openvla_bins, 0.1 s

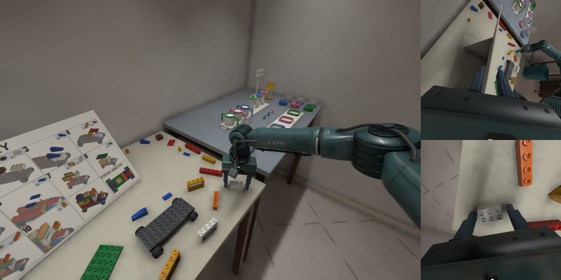R 96 165 622, 1 84 54, -99 -7 12, 66. L -544 -21 388, 63 34 69, 77 -20 -60, 26. Base. Camera 489, 0 -85 -53

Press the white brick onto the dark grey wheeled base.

128 128 128 128 128 128 61 128 128 128 128 128 128 60 128 128 128
